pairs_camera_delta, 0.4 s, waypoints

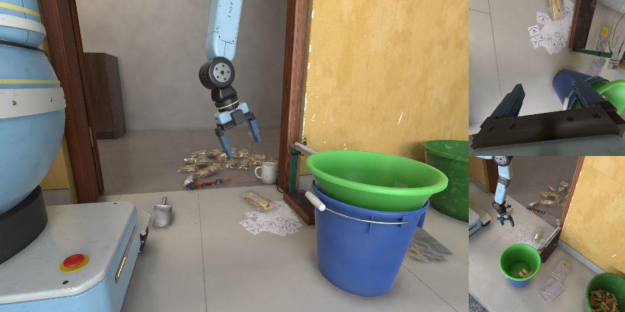R 27 -32 773, 34 87 34, 83 -46 33, 94. Camera 534, 0 -96 -28

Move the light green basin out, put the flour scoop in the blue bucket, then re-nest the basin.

position x=+97 y=-5 z=-74 rotation rx=+5.8 ry=+27.7 rz=-4.4
